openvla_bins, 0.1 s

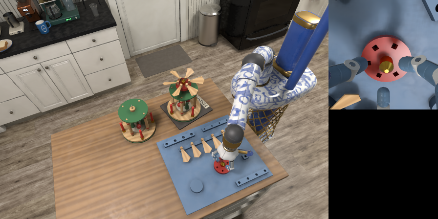R 291 246 999, 9 60 79, -68 62 -39, 45, tips 0 -31 146, 26 15 147, -26 15 146. Base. Camera 1033, -8 -61 -79

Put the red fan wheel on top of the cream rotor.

128 128 128 128 128 128 82 128 128 128 128 128 128 128 128 128 128 128 128
